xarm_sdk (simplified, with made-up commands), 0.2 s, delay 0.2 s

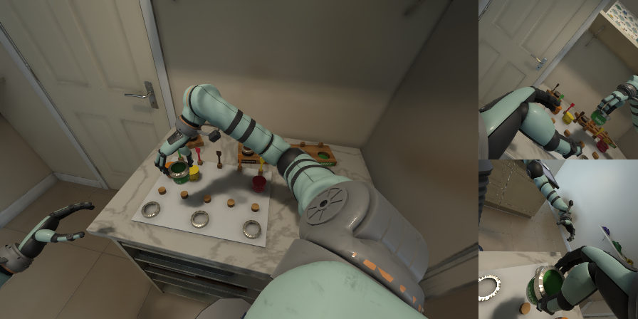R 450 -239 197, 0 -1 -100, 37 93 -1, 52, tips 12 4 105, 18 68 105, 3 68 105. L 509 0 148, -50 -86 -3, -87 50 0, 68, tips 12 1 104, 18 -79 106, 3 -80 106. Base. Head -48 41. Camera 73 -64 588, 48 -56 -68, -74 -67 3
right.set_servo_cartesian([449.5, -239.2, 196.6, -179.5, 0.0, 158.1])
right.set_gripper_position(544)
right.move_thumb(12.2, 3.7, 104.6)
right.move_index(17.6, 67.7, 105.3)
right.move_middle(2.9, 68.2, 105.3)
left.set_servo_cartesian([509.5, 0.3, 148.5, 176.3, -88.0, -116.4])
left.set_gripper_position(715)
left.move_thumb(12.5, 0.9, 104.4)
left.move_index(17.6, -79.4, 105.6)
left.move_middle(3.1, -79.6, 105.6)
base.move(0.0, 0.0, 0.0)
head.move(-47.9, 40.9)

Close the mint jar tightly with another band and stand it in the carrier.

right.set_servo_cartesian([441.2, -159.2, 194.3, -180.0, 0.0, 207.4])
right.set_gripper_position(385)
right.move_thumb(13.7, 26.4, 102.6)
right.move_index(17.7, 52.7, 103.3)
right.move_middle(3.2, 61.4, 104.1)
left.set_servo_cartesian([493.0, -27.7, 148.1, 174.9, -88.0, -115.0])
left.set_gripper_position(716)
left.move_thumb(12.4, 0.9, 104.4)
left.move_index(17.6, -80.1, 105.7)
left.move_middle(3.0, -79.6, 105.7)
base.move(0.0, -0.1, 0.0)
